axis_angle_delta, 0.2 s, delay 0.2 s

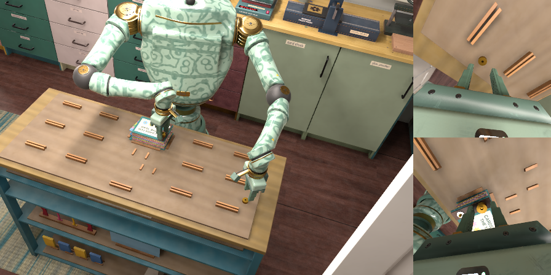R 367 -60 86, 0 0 -100, 90 -44 0, 37. L 605 290 64, 0 -1 -100, -96 -26 1, 39. Base. Camera 1417 66 1166, -70 3 -72, -5 99 10

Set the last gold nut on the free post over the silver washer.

right position: -0.2 0.0 0.0; rotation: 0.00 0.00 1.00 50.6
left position: 0.0 0.0 0.0
base: 0.0 0.0 0.0
